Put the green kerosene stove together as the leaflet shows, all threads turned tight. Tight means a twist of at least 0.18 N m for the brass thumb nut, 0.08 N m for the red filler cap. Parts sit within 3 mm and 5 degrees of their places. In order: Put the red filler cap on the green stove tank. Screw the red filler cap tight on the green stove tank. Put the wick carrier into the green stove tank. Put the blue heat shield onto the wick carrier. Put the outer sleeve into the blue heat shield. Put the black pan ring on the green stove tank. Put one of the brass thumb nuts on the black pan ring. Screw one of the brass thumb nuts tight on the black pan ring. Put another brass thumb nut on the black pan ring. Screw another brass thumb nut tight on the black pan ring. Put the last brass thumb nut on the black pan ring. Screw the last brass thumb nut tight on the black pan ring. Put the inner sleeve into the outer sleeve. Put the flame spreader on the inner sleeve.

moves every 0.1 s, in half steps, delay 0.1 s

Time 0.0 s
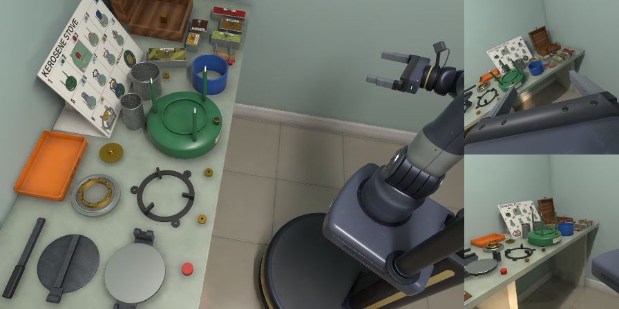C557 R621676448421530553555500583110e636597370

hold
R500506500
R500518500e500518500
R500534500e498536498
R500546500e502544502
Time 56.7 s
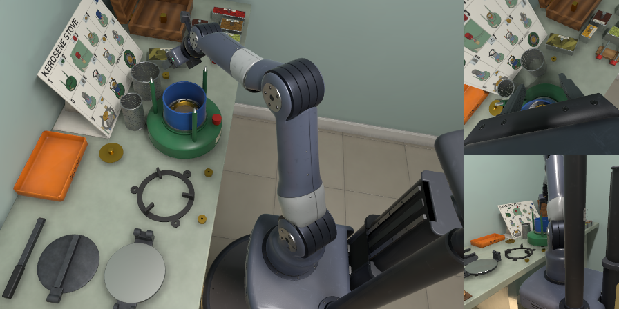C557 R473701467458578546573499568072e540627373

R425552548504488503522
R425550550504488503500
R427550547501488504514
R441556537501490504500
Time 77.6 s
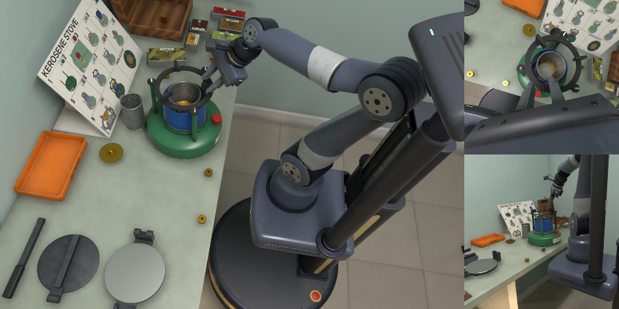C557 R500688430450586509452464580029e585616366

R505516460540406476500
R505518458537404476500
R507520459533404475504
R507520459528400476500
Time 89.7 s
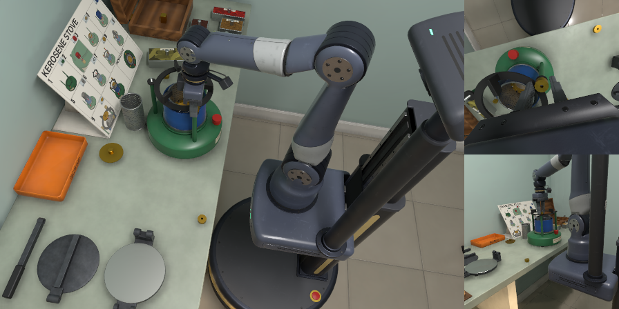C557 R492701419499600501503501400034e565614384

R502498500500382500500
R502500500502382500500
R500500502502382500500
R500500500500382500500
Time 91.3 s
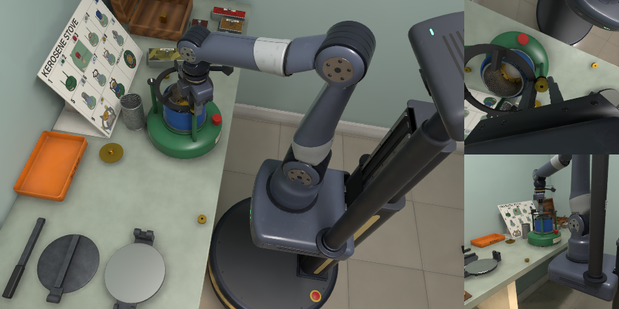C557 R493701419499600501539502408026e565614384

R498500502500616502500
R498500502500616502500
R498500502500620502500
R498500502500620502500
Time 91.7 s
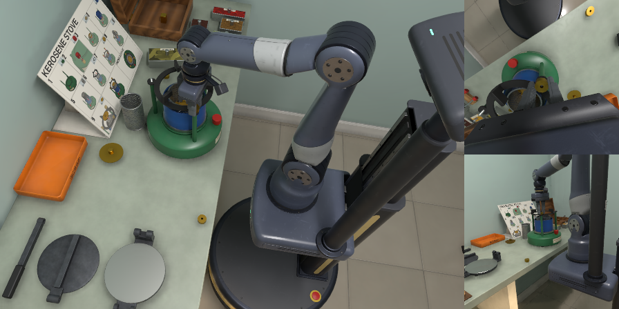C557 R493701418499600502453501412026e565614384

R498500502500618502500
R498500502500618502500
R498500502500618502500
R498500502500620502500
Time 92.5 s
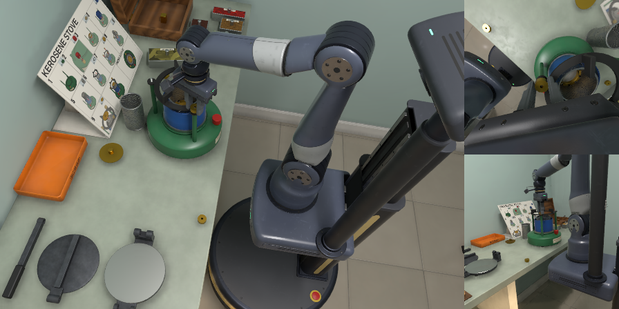C557 R492701418499600501424498565026e564614384

R500500502500618502500
R500500502500618500500
R500500502500612500500
R500500502500568500500
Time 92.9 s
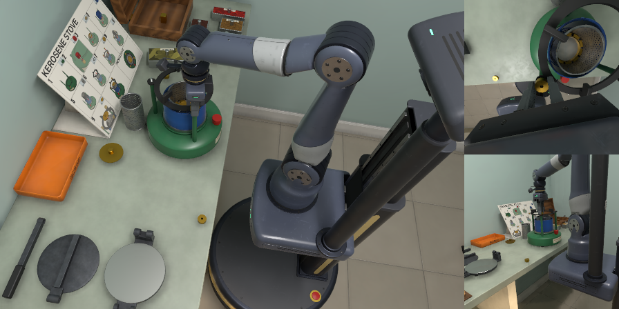C557 R492701419499600501503499600026e564614385

R500500502500524500500
hold
hold
R500500502502450500510
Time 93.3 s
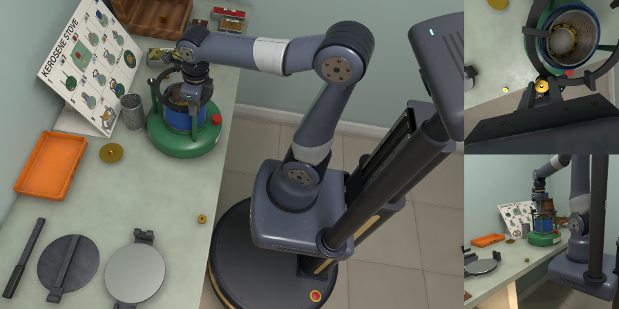C557 R492701419499600501524499597026e564614385

R500500502502400500508
R500500500500380500500
R502500500500378500500
R502500500500382500500
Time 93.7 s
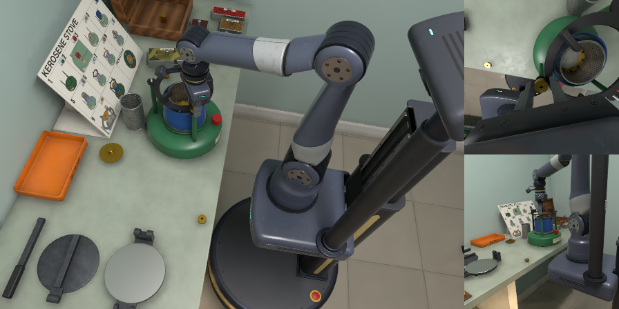C557 R492701419498600501455498589034e564614384

R500498500500382500500
R500500500500380500500
R502500500500382500500
R502500500502384500500
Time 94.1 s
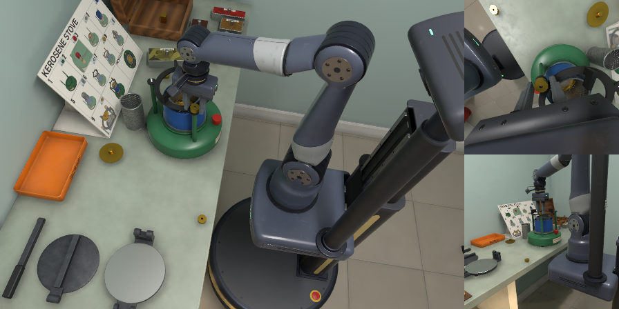C557 R492702419498600501402498519034e564614384

R500498500502384500500
R500500500500380498500
R500500500500380498500
R500500502500380500500
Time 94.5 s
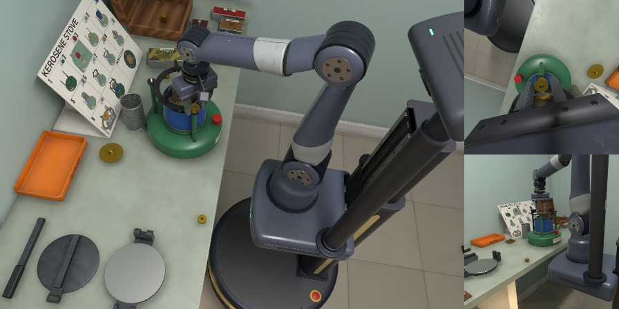C557 R492702419499600501424500435034e564614384

R502498502500384500500
R502500500502382500500
R500500500502382500500
R500500500500382500500
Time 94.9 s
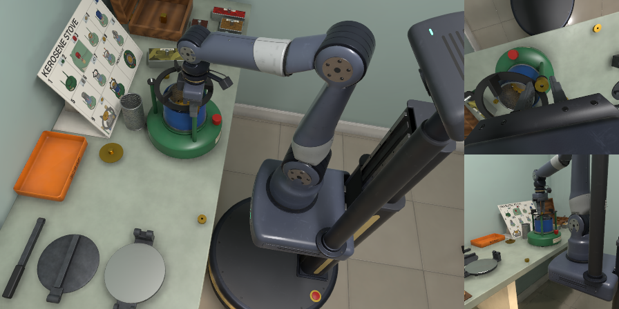C557 R492701419498600501503502400034e565614384

R500500500500384498500
R500500500502380500500
R500498500502382500500
R502498500500382500500
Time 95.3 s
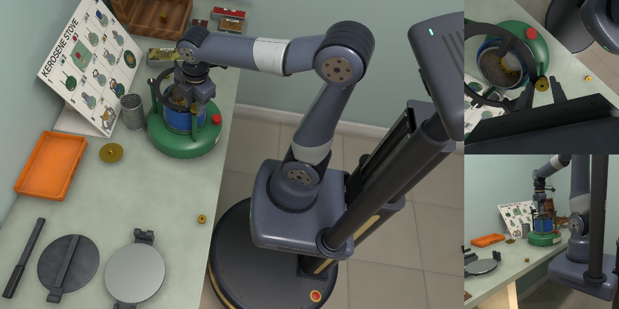C557 R492702419498600501580502440034e564614384

R502500500500382500496
R502500502500380500500
R500500502502400500496
R500500500500480500496
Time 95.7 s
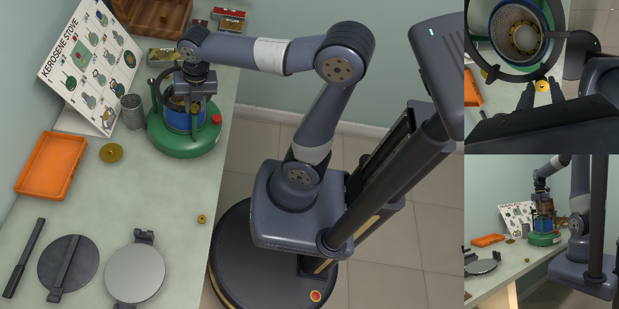C557 R492701419498600501597502523028e564614384

R500500500500570500496
R500500500500612500496
R500500500500620500500
R498500500500620502500
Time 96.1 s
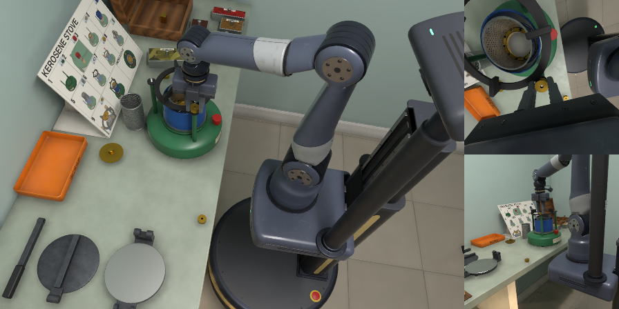C557 R492702419499600502597502475025e564614384

R498500500500620502496
R498500500498618502500
R498500500498618502500
R498500502498618502500
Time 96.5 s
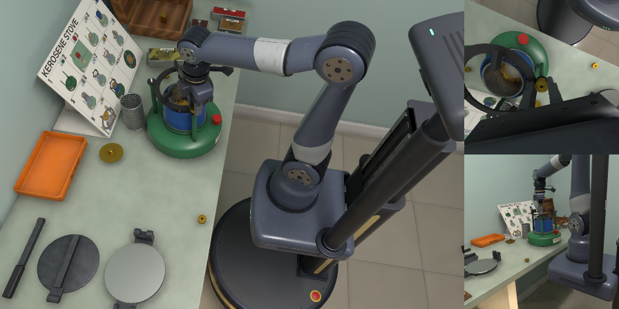C557 R493702419498600502540502409025e565614384

R498500502498620500500
R498500502500618500500
R498500502500620502500
R498500502500618502500
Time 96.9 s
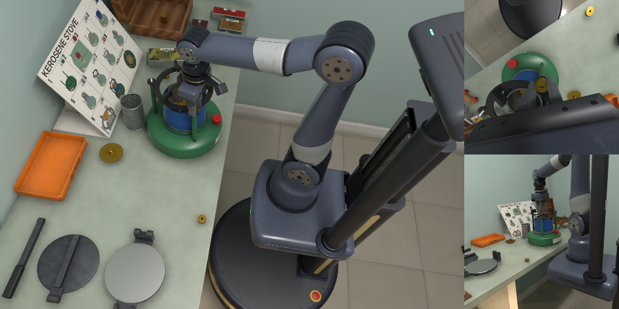C557 R493702418499600501453501412025e564614385

R498500502500618502500
R498500502500618502500
R498500502500618502500
R498500502500620502500
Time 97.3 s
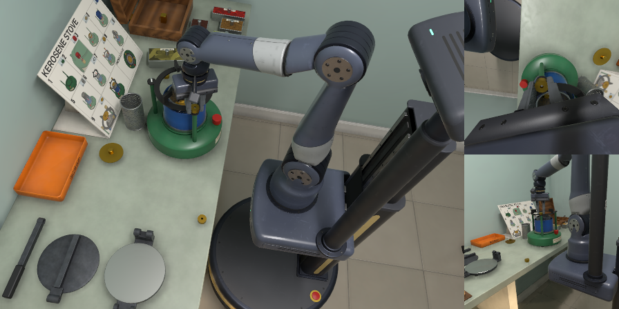C557 R492702418499600501402499481025e564614384

R500500502500618502500
R500500502500620502500
R500500502500620502500
R500500502500620500500
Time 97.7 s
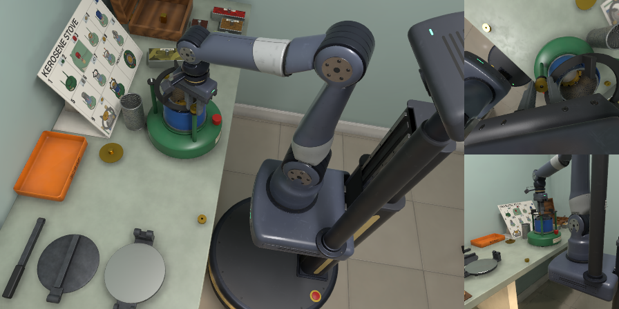C557 R492702418499600501424498565025e564614385

R500498502500618500500
R500500502500618500500
R500500502500610500500
R500498502500570500500
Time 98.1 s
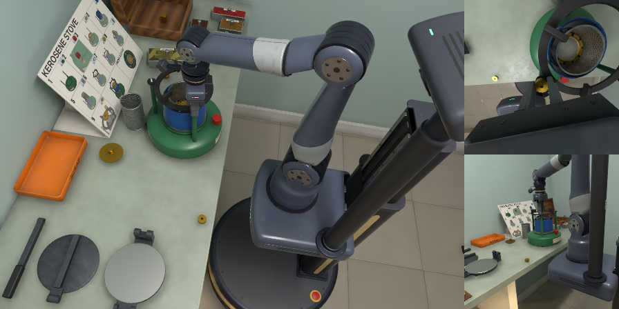C557 R492702419499600501503499600025e564614385

hold
hold
hold
R500498502500450500510
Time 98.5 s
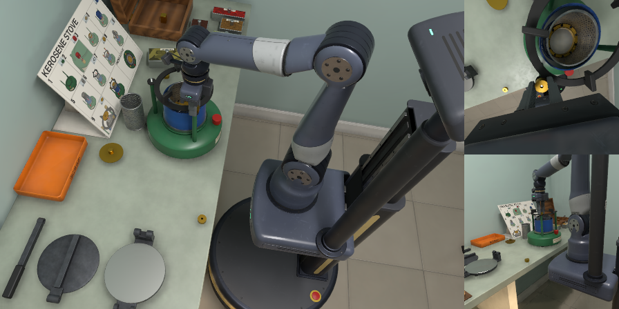C557 R492702419499600501523499597025e564614385

R500498502500400500500
R500500502500380500500
R502500500500380500500
R502500500500382500500
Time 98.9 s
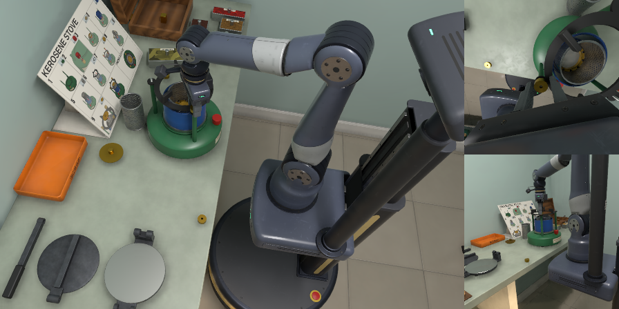C557 R492702419499600501455498589035e564614385

R500500500500382500500
R500500500500384500500
R500500500500382500500
R502500500500380500500
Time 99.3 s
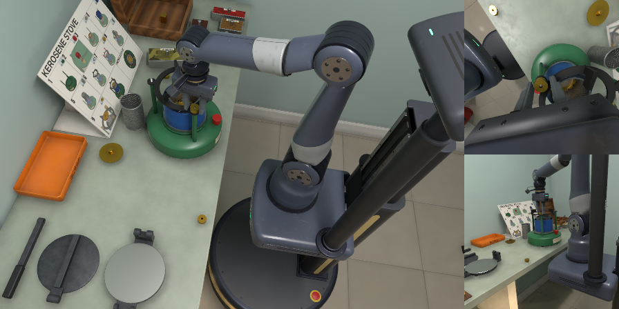C557 R492702419499600501402498520035e564614385

R502500500500382500500
R500498500502382500500
R500498500502382500500
R502500500500382500500
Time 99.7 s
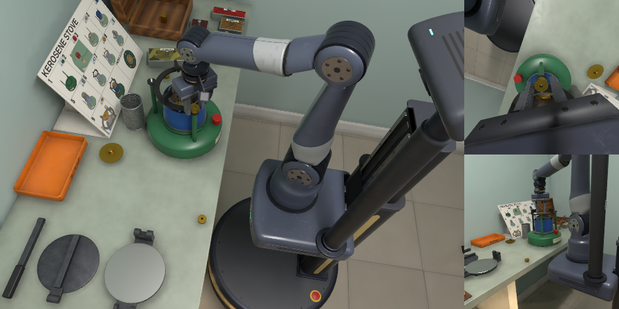C557 R492702419498600502423500436035e564614384

R502500500500382498500
R500500500500384498500
R500500500500380500500
R500500502500382500500
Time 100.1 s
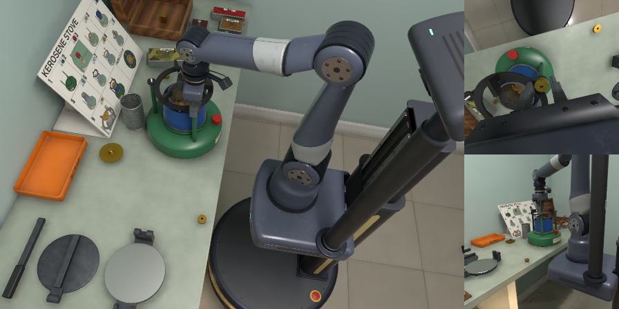C557 R492702419499600501502501400035e564614385

R502498500502382500500
R500500500502382500500
R500500500500380500500
R500500502500382500500
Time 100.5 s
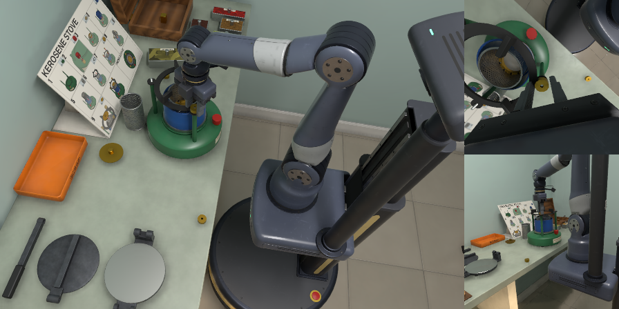C557 R492702419498600501580502440035e565614384

R502498500502382500496
R502498500502380500500
R500500500500400500496
R500500500500482500500
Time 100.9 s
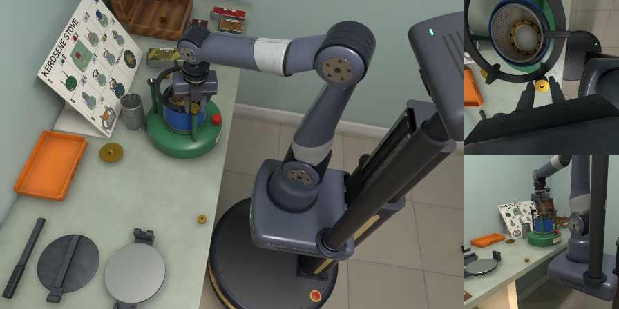C557 R492702419498600501597502523027e565614384

R500500502500570500496
R500500500500610500500
R500500500500620500496
R498500500498618502500
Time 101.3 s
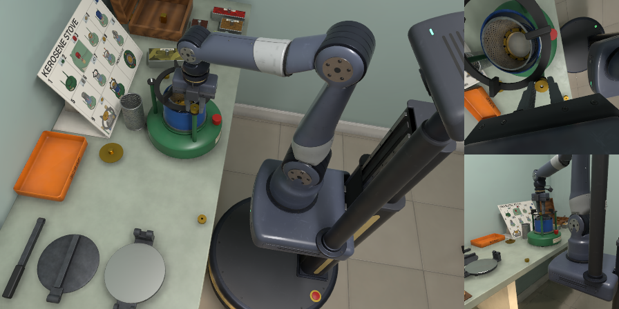C557 R492702419498600502597502475026e564614384

R498500500498620502500
R498500500500620502500
R498500500500618500500
R498500502500618502500
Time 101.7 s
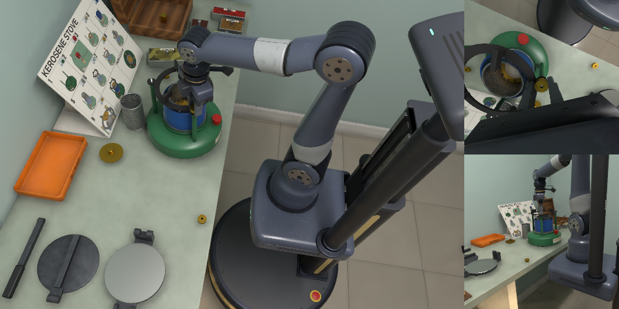C557 R493702419499600502541502409026e565614384

R498500502500620502500
R498500502500618502500
R498500502500618502500
R498500502498618502500
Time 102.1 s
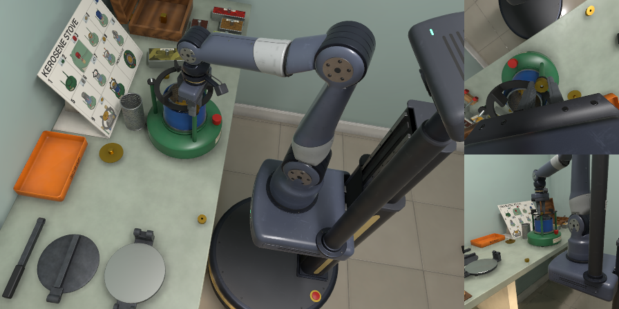C557 R493702418499600502453501412026e564614384

R498500502498618502500
R498500502500620502500
R498500502500620502500
R498500502500618502500
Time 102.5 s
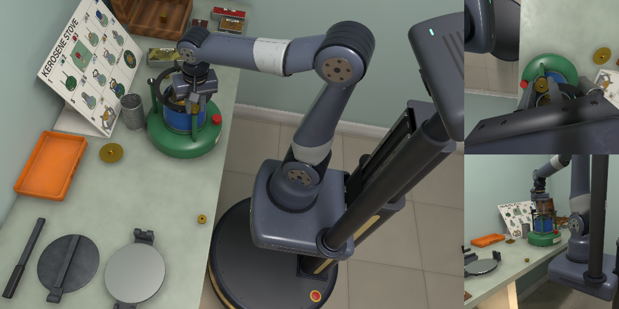C557 R492702418499600501402499482026e564614384

R499500504500618502500
R500500502500620502500
R500500502500620500500
R500500502500620500500
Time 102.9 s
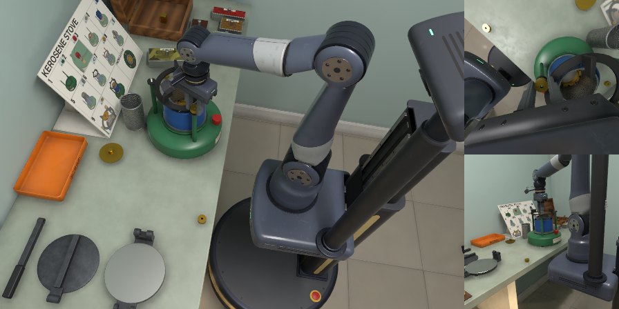C557 R492702418498600501424498565026e564614384

R500500502500620500500
R500500502500618500500
R500500502500612502500
R500500502500568502500
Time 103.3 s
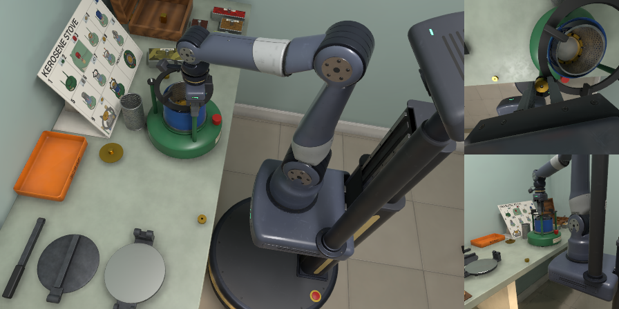C557 R492702419499600501503499600026e564614385

R500500502500524500500
hold
R500500502500500500500
R500500502500492500510
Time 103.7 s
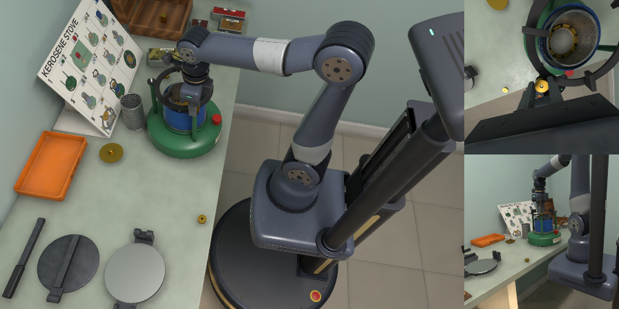C557 R492702419498600501524499597026e564614385

R500500502500450500508
R500500500500404500500
R502500500500384500500
R502500500500382500500
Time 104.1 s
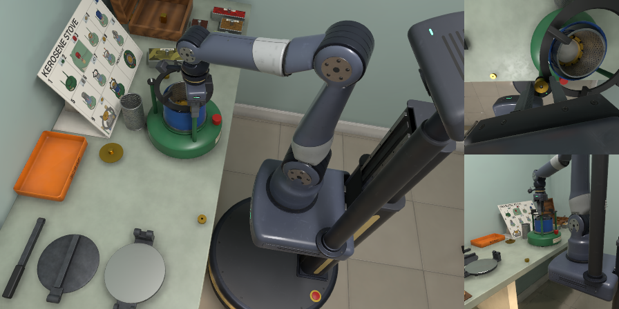C557 R492702419498600501476498597034e564614385

R500500500500382500500
R500498500502382500500
R500498500502382500500
R502500500500380500500
